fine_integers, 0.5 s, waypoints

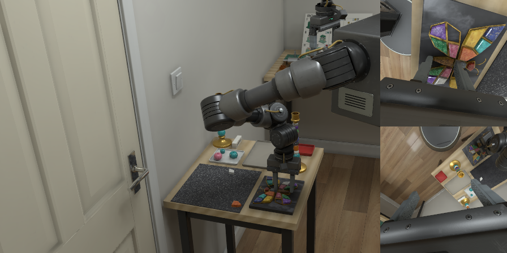R 315 -31 484, 0 0 -100, 0 100 0, 110. L 280 231 37, 1 1 -100, 89 47 1, 46. Camera -698 1339 989, 73 -54 -42, -62 -78 -9
31534,-3143,48442,-14,-31415,2,11000,27955,23056,3741,16228,26865,123,4612

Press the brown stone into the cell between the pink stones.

31539,-3217,48430,-14,-31414,1,11000,25796,21971,3541,16275,26913,-56,4612
